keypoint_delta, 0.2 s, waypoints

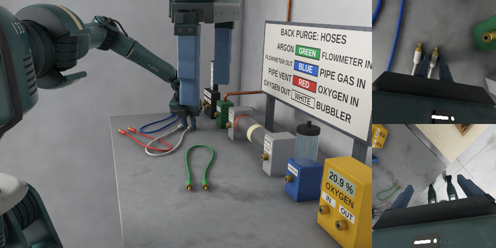R 26 87 429, 0 100 0, -37 0 -93, 110. L 13 422 1283, 16 91 39, 93 0 -37, 24. Base. Camera 1288, 0 31 95, 100 0 0

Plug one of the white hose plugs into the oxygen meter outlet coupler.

R500500500 L500500500478500509521500491
